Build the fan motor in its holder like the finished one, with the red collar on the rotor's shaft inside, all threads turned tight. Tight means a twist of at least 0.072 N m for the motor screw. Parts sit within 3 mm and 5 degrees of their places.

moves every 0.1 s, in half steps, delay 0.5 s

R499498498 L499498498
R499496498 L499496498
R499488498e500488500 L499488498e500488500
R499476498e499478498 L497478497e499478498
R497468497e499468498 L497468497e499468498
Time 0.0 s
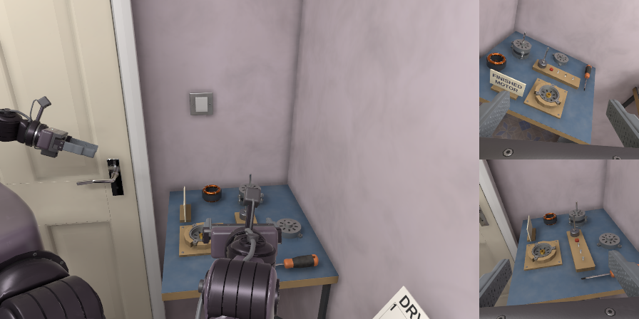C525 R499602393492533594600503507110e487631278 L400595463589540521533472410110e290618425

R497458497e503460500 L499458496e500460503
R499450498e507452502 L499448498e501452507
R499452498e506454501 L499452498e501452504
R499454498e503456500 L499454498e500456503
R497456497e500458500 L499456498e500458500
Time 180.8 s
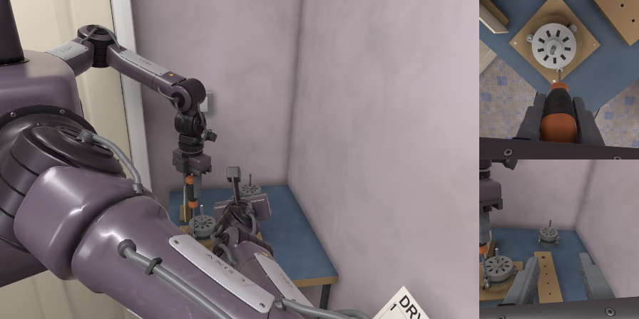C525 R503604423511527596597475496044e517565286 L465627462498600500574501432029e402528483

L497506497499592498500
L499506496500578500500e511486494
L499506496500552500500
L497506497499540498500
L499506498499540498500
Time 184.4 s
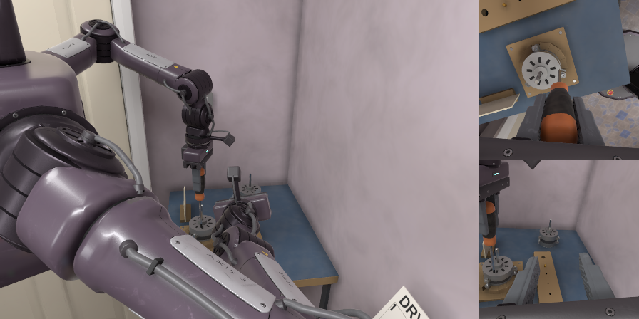C525 R504604423511527596597475496044e517565286 L471621463498600500487500401029e406525482

L513500526500396500500e507508499
L508502519500396500500e510504497
L503508510500396500500e506512501
L500516503500396500500e501524504
L498520501500404500500e501528504
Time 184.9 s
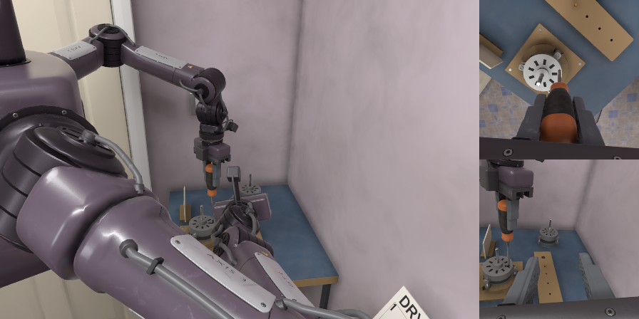C525 R504604423511527596597475496044e517565286 L479621470499600499576500435029e411527481

L497514500500442500500
L496504498500480500500
hold
hold
L499502498
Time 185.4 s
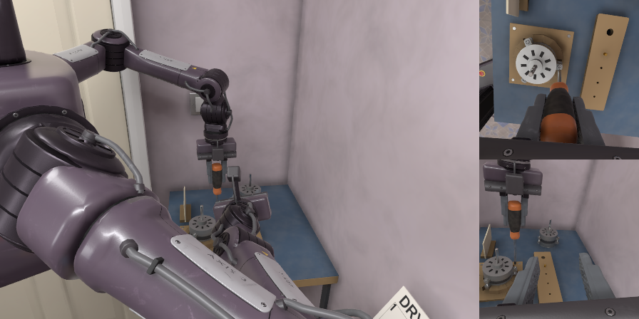C525 R504604423511527596597475496044e517565286 L482624474501600498596500529029e411531482

L499508498500510500500
L497510497500550500500
L499506496500594500500
L499506498500612500500e518480491
L499506498500616500500
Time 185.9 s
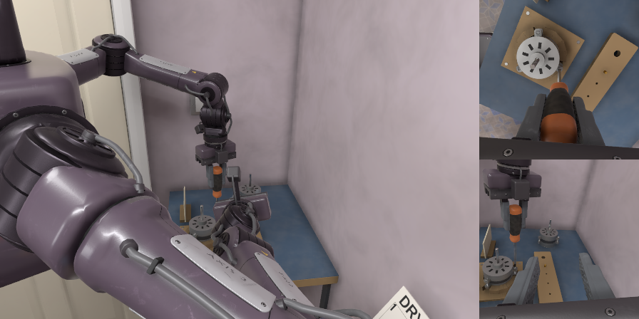C525 R504604423511527596597475496044e517565286 L482626474501600498585500553029e411533482

L497506497500618500500
L497506497500618500500
L499506498499618498500
L497506497499618498500
L497506497500618500500e507498497
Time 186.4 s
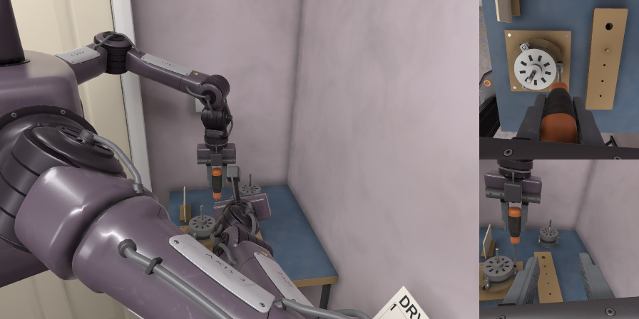C525 R503604423511527596597474496044e517565286 L482627474499600499600500497029e413530481

L497506497500618500500e503506500
L497506497497618500500e503504500
L497506497497618500500e500500500
L497506497499618498500e497506503
L497506497499618498500
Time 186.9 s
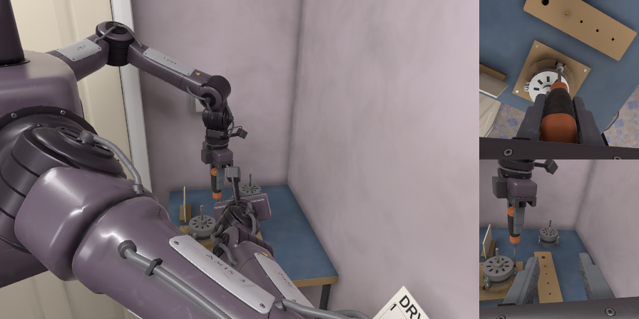C525 R503604423511527596597474496044e517565286 L482627474498600500541501409029e416525479

L497506497500618500500
L497506497500610500500
L497506497500568500500
L497506497499526498500
hold
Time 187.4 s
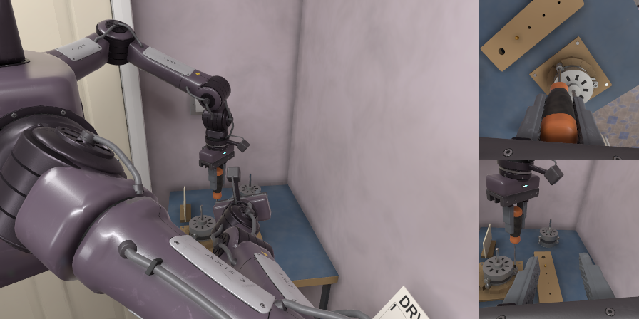C525 R503604423511527596597475496044e517565286 L482627474499600502436501423029e416525479

hold
L499502498499492498500
L499498498499480498500
L499490498499482498500
L497482497499484498500
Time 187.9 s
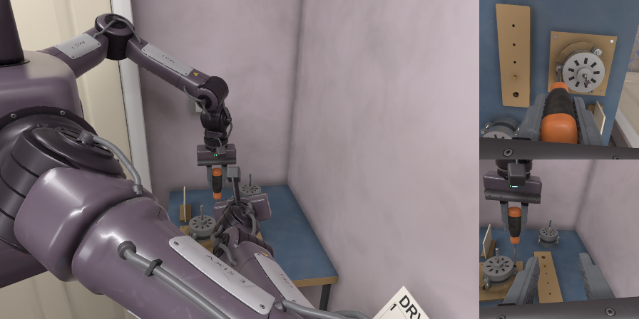C525 R504604422511527596597475496044e517565286 L482627474500600503401501487029e416521477

L499480496499472498500
L499484493499454498500
L502482490499430498500
L504478489496410498500
L506476488494400499500
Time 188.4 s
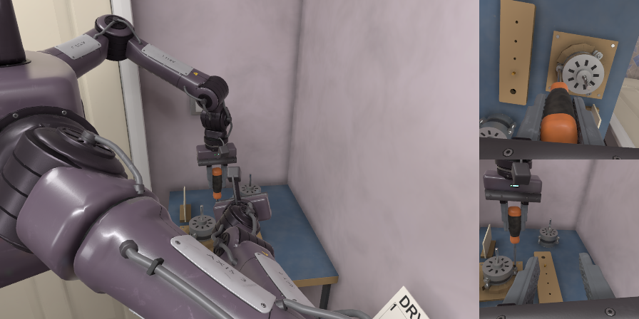C525 R504604423511527596597475496044e517565286 L482626474500600502403501477029e416521478

L504476486494398499500
L508476481490398500500
L512480473483402501500
L516482469480406503500e507508499
L515484467477408506500e506500498
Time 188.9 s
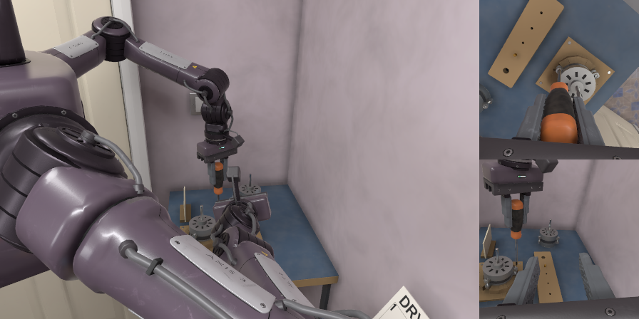C525 R504604423511527596597475496044e517565286 L483621472501600500429501430029e414523479

L516482466473408508500e501510502
L518484465473408511500
L516484466473410517500
L518484468472412520500e507510499
L516482466472414525500e507504499
